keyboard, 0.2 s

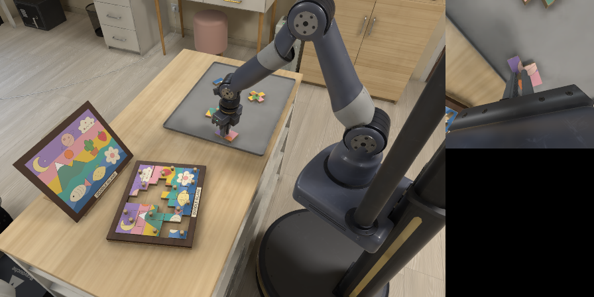R 5 813 860, -10 99 9, 68 0 74, 11. Base. Camera 1645, 0 72 69, 100 0 0

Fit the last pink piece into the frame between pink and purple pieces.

> r2 x11
